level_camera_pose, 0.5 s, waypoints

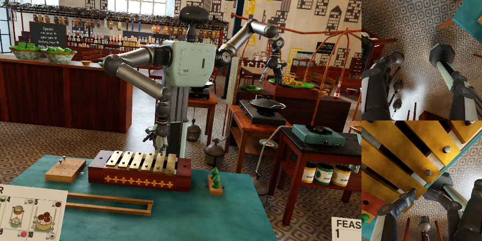R -68 580 1267, -4 100 3, -71 -5 70, 24, tips 0 -23 146, 23 102 129, 0 19 147, -23 102 130. L 593 213 1629, 0 100 0, -91 0 -42, 126, tips 0 76 145, 23 -74 147, 0 -74 147, -23 -74 147. Base. Camera 1517, 3 31 95, 100 -9 0
R483645567496600503429495570024t500500500i500500500m500500500r500500500 L648553657500600500409500458126t500500500i500500500m500500500r500500500 B500500500

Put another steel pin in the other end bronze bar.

R437643561495600505431493572024t500502499m500501500r500500499
